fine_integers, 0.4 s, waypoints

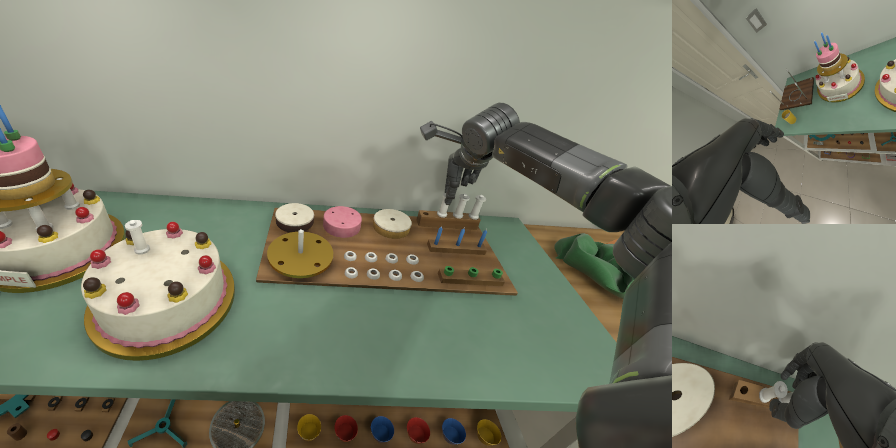R 516 -673 98, 0 0 -100, 65 -76 0, 18, tips 15 24 124, 15 71 125, 6 43 74, -10 40 66, -21 39 59. L 462 371 356, 0 0 -100, -100 0 0, 96, tips 15 12 123, 21 -106 124, 4 -106 125, -13 -107 122, -28 -104 102. Base. Head -35 30. Camera 139 -53 477, 63 -50 -59, -57 -82 8
51588,-67279,9782,-29432,-10935,5,1836,1481,2380,12417,1474,7126,12537,622,4305,7446,-970,4047,6580,-2131,3946,5915,46185,37101,35610,22203,-22197,-19,9600,1502,1201,12308,2110,-10565,12424,399,-10619,12530,-1254,-10691,12154,-2814,-10436,10222,0,0,0,-6083,5187

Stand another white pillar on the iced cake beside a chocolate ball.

51588,-67279,8582,-29489,-10946,-23,904,1488,2966,12416,1505,6317,12542,616,4313,7464,-972,4036,6549,-2112,3944,5925,46215,37128,35591,22205,-22205,1,9600,1502,1201,12308,2110,-10565,12424,399,-10619,12530,-1254,-10691,12154,-2814,-10436,10222,36,34,10,-6078,5186
